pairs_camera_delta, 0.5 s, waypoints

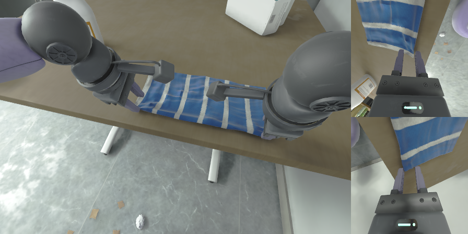R 173 17 307, 24 31 92, 23 -94 26, 24. L -83 -35 349, 26 32 91, -23 94 -26, 24. Camera 1040, 0 -62 -79

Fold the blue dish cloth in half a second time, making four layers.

R: position x=-28 y=-49 z=-4 rotation rx=+2.1 ry=+6.7 rz=+21.9 | L: position x=+30 y=-14 z=-31 rotation rx=-4.6 ry=-10.2 rz=-20.3
